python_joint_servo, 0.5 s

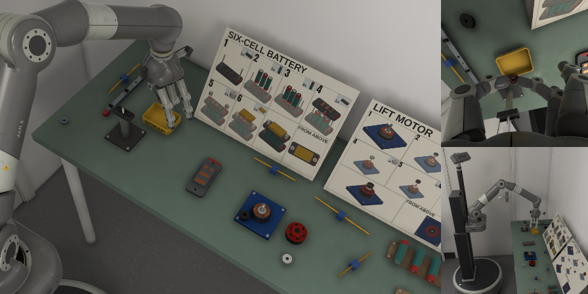R joints -21 46 -31 81 5 71 79, 701 18 910, 0 0 -100, -39 -92 0, 14, tips 0 -22 159, 30 95 176, 0 15 161, -30 94 176. Torso joints 718. Camera -72 -502 1984, 54 22 -81, 50 -86 10
arm.servo_j([-0.371, 0.799, -0.539, 1.405, 0.090, 1.245, 1.378])
arm.gripper.move(0.014)
arm.move_thumb(0.000, -0.022, 0.159)
arm.move_index(0.030, 0.095, 0.176)
arm.move_middle(0.000, 0.015, 0.161)
arm.move_ring(-0.030, 0.094, 0.176)
torso.move(0.718)

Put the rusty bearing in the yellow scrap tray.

arm.servo_j([-0.365, 0.813, -0.529, 1.422, 0.120, 1.202, 1.378])
arm.gripper.move(0.000)
arm.move_thumb(0.000, -0.012, 0.153)
arm.move_middle(0.000, 0.000, 0.152)
arm.move_ring(-0.030, 0.095, 0.176)
